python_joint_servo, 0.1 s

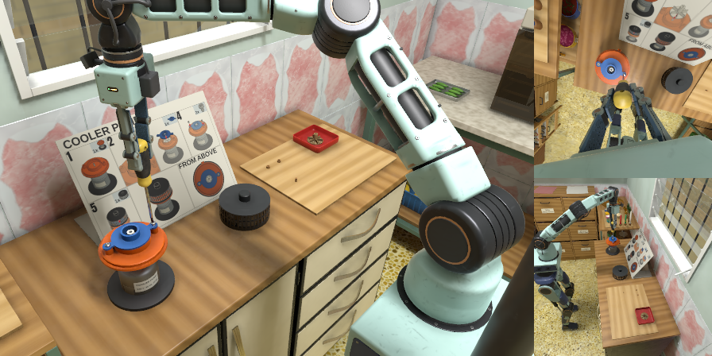R joints 12 49 69 68 135 -89 16, 566 218 1189, 1 0 -100, 53 -85 1, 32. Torso joints 446. Base. Camera -81 547 1637, 56 -59 -59, -71 -70 3
arm.servo_j([0.204, 0.860, 1.204, 1.183, 2.348, -1.562, 0.283])
arm.gripper.move(0.032)
torso.move(0.446)
base.move(0.000, 0.000, 0.000)

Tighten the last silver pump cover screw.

arm.servo_j([0.227, 0.896, 1.282, 1.192, 2.287, -1.591, -0.150])
arm.gripper.move(0.023)
